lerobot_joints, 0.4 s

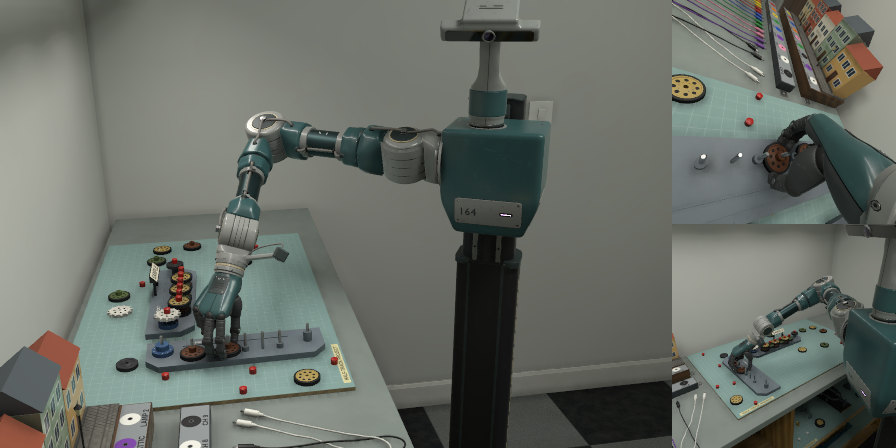R joints 70 100 -96 115 63 -31 29, 413 -428 38, 0 0 -100, 100 1 0, 44, tips 15 15 125, 24 75 126, 6 74 125, -10 42 59, -22 40 53. Torso joints 678. Base. Camera 1489 213 702, -89 -34 -32, -35 94 -1
{"j1.pos": 69.8, "j2.pos": 99.8, "j3.pos": -95.5, "j4.pos": 114.6, "j5.pos": 63.0, "j6.pos": -30.8, "j7.pos": 29.4, "grip.pos": 46, "thumb_x.pos": 15.4, "thumb_y.pos": 15.5, "thumb_z.pos": 124.6, "index_x.pos": 24.1, "index_y.pos": 75.3, "index_z.pos": 126.0, "middle_x.pos": 5.9, "middle_y.pos": 74.4, "middle_z.pos": 125.4, "ring_x.pos": -9.7, "ring_y.pos": 41.8, "ring_z.pos": 58.7, "little_x.pos": -21.5, "little_y.pos": 40.5, "little_z.pos": 53.3, "t1.pos": 677.7, "forward.pos": 0.0, "left.pos": 0.0, "turn_left.pos": 0.0}

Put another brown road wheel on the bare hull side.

{"j1.pos": 71.8, "j2.pos": 101.0, "j3.pos": -94.2, "j4.pos": 115.9, "j5.pos": 66.2, "j6.pos": -33.9, "j7.pos": 26.9, "grip.pos": 59, "thumb_x.pos": 15.4, "thumb_y.pos": 9.2, "thumb_z.pos": 124.5, "index_x.pos": 24.1, "index_y.pos": 84.2, "index_z.pos": 125.8, "middle_x.pos": 6.0, "middle_y.pos": 82.2, "middle_z.pos": 125.2, "ring_x.pos": -9.7, "ring_y.pos": 41.8, "ring_z.pos": 60.7, "little_x.pos": -21.5, "little_y.pos": 40.5, "little_z.pos": 55.3, "t1.pos": 676.0, "forward.pos": 0.0, "left.pos": 0.0, "turn_left.pos": 0.0}
